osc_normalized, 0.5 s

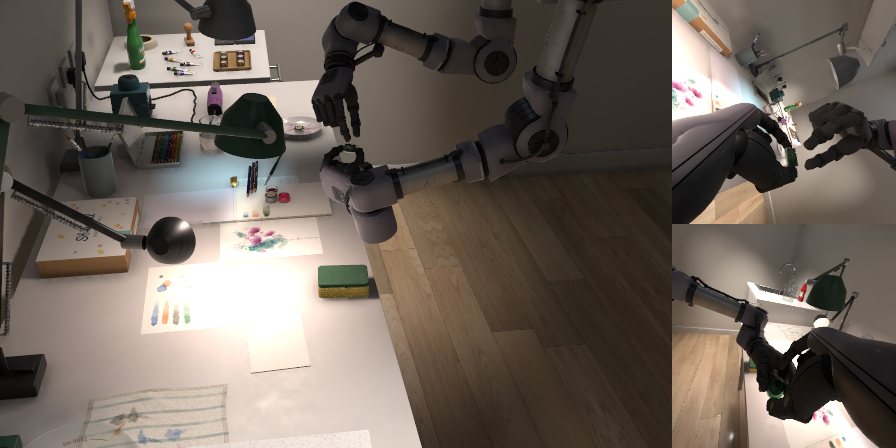R 363 -73 213, -20 39 -90, 55 81 23, 26, tips 15 18 124, 23 75 126, 5 43 74, -11 40 66, -27 37 59. L 365 -56 177, -40 -90 17, -88 43 18, 11, tips 14 -29 124, 22 -65 125, 5 -45 63, -12 -43 56, -28 -40 51. Base. Camera 551 1350 870, -9 -85 -52, -99 12 -1

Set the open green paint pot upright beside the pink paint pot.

[0.016, 0.039, -0.122, 0.000, -0.004, -0.002, 0.45, 0.000, 0.000, 0.000, 0.000, 0.000, 0.000, 0.000, 0.000, 0.000, 0.000, 0.000, 0.000, 0.000, 0.000, 0.000, 0.000, 0.000, 0.000, 0.000, 0.000, 0.000, 1.00, 0.000, 0.000, 0.000, 0.000, 0.000, 0.000, 0.000, 0.000, 0.000, 0.000, 0.000, 0.000, 0.000, 0.000, 0.000, 0.000, 0.000, 0.000]
